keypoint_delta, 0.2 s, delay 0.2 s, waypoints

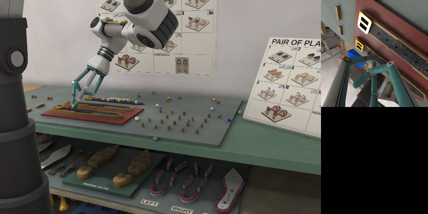R -318 317 1054, -50 78 -38, 84 33 -43, 33, tips 0 -12 200, -38 -22 123, -12 6 200. Base. Camera 361, -1 30 95, 100 3 0

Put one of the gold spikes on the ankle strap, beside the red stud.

R500505500512503493486493506t500504498i500500500m504496499 B500499500
